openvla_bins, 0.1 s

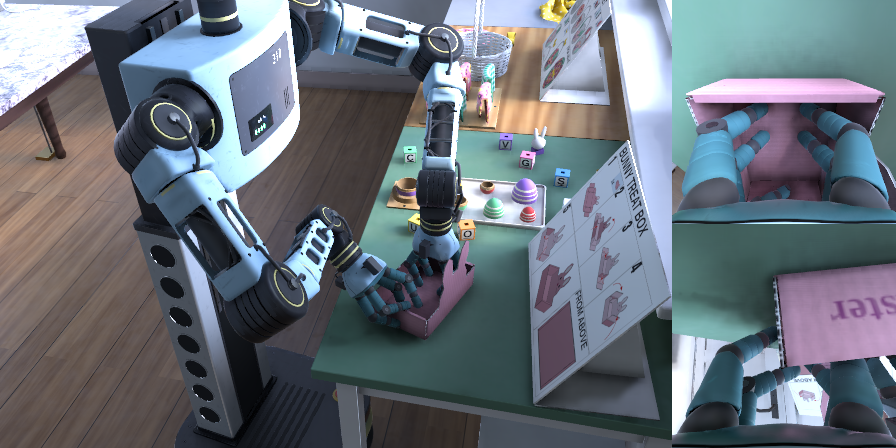R 122 167 1215, 69 72 3, 59 -59 55, 13, tips 18 -11 132, 19 19 131, -19 29 131, -19 10 116. L 197 112 1313, 8 80 60, 79 32 -52, 32, tips 18 24 131, 19 -24 131, -19 -24 131, -19 24 131. Base. Camera 1648, -7 -80 -60

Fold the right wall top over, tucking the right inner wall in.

128 125 126 132 129 125 37 128 127 128 128 128 128 128 127 128 128 128 128 128 128 128 128 128 128 78 128 128 128 128 128 128 128 128 128 128 128 128 128 128 128
